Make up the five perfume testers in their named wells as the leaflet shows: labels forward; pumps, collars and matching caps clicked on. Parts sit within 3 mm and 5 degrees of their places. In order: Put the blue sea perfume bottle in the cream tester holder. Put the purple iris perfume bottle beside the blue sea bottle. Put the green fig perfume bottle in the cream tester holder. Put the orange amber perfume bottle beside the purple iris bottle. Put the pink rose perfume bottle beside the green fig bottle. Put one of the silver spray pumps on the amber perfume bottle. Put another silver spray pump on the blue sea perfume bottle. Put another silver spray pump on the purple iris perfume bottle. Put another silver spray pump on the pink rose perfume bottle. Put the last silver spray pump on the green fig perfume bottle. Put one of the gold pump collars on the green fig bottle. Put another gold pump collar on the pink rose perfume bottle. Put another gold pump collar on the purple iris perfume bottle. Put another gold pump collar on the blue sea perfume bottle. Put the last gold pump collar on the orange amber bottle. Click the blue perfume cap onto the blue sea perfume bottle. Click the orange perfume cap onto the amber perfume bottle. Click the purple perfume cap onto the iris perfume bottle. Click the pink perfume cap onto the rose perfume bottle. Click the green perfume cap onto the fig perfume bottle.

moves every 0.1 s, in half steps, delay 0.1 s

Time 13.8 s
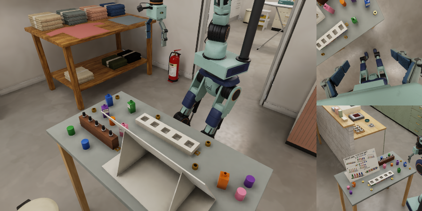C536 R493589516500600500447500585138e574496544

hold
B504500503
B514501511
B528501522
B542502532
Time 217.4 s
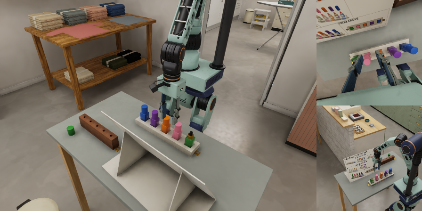C536 R508634415500600500424500565047e537503472

R479502502500500500506
R456506505
R433510508
R416512511
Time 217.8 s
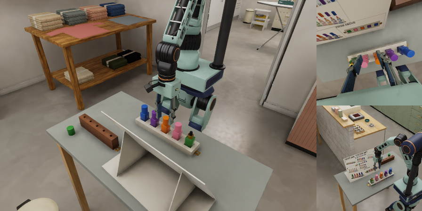C536 R502635416500600500424500565053e535503471

R401512514
R395512514
R393514514
R391514514
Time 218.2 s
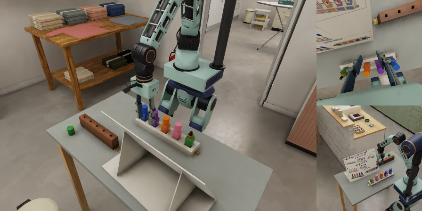C536 R480638419500600500424500565053e525506467

R391514514
R393514514
R393514514
R393514512
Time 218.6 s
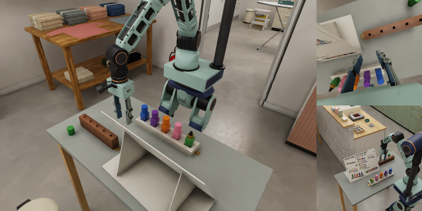C536 R457641423501600500424500565053e512513462

R393514514
R393514514
R391514514e439548489
R391514514
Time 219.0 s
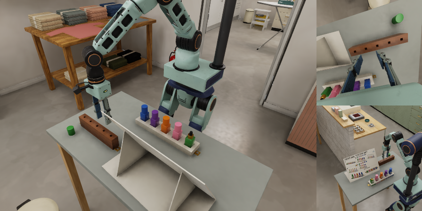C536 R433644426501600500424501565053e498521460

R393514514
R393514514
R393516512
R395518513
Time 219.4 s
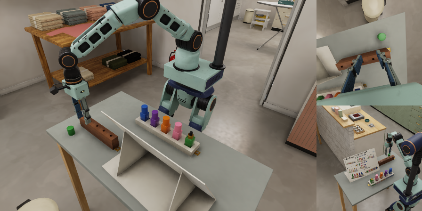C536 R409647429501600501424500565053e483534459

R418524511
R443528508
R471528502
R490524500
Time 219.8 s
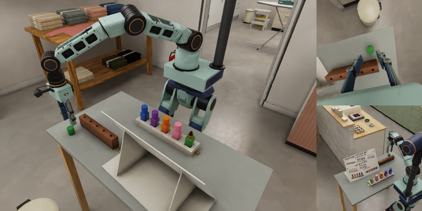C536 R394652432501600500424500565053e470549462

R500516498
R502510498
hold
R500500500
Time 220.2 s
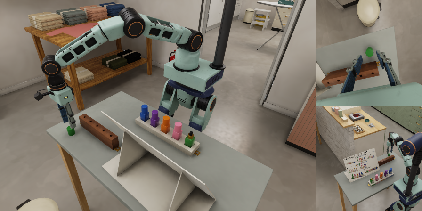C536 R393656432500600500424500565053e469552462

hold
hold
R498514502
R495528503
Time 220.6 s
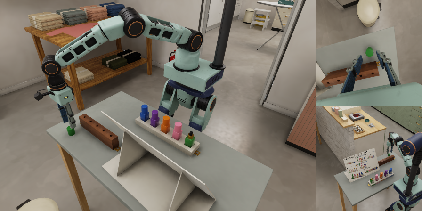C536 R393656432500600500424500565053e469552462

R496538501
R498538500
R500528500
R500516500
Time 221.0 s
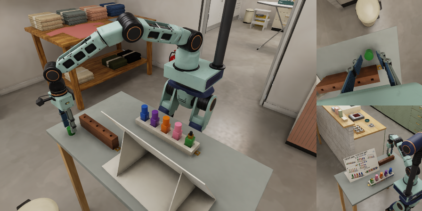C536 R393663432500600500424500565053e467557461

R500508500
R500502500
hold
hold
R500500500500500500466
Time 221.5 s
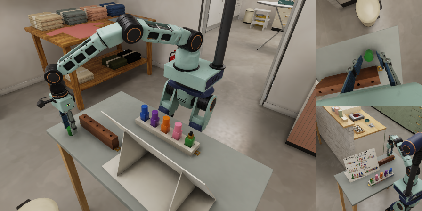C536 R393665432500600500424500565053e467558461

hold
hold
hold
hold
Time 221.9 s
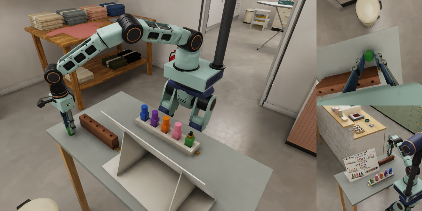C536 R393665432500600500424500565031e467558461

hold
R500496500
R500480500
R502460500
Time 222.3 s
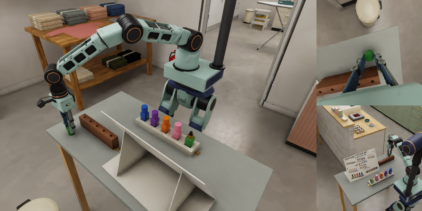C536 R393665432500600500424500565031e467558461

R511438498
R526426495
R555432491e551424490
R580448488e564420487
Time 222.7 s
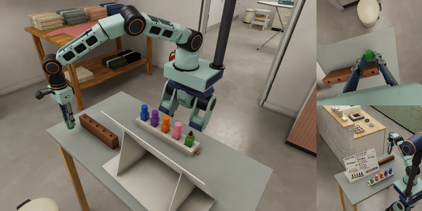C536 R395652432500600500424500565031e471548462

R595466485e570424490
R601482487e567436492
R603490487
R603490485
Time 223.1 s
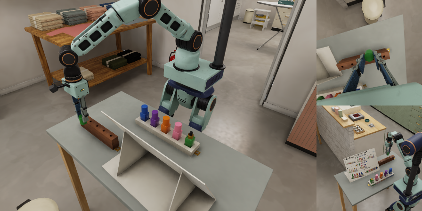C536 R412645429499600499424500565031e486531459

R603488485
R601490485
R601490485
R601490485
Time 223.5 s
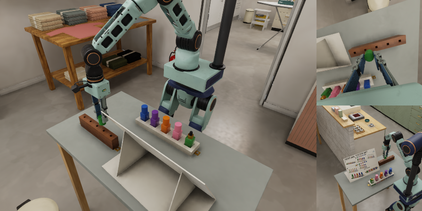C536 R437642425499600500424500565031e500520460

R601490485
R601490485
R603488485
R601488487
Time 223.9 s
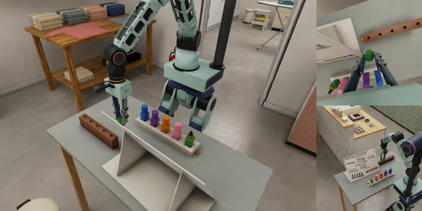C536 R460640421499600500424500565031e513512462

R603490485
R603490485e556480514
R601490485
R603490485
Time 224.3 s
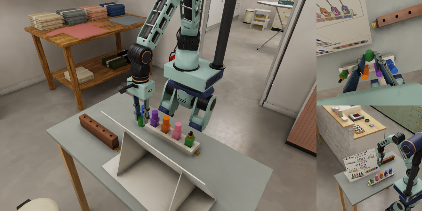C536 R482637417499600500424500565031e525507466

R603490485
R601490485
R601490485
R601490485
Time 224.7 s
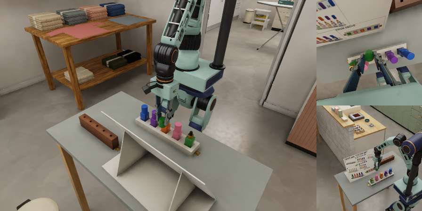C536 R502635414499600500424500565031e535504469

R603494485
R599502486
R572518489
R542534493
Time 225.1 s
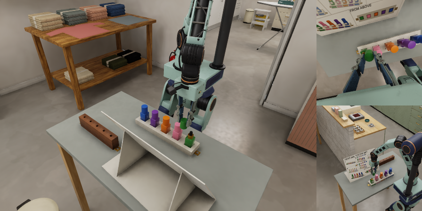C536 R524634410499600500424500565031e543503472

R517534497
R506526499
R500516500
R498508500
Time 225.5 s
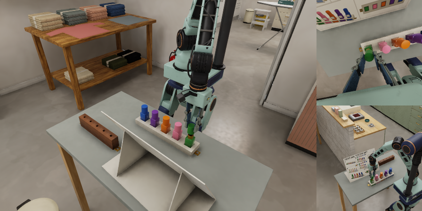C536 R532641409500600500424500565031e546506467

hold
hold
R500502500
R500504498
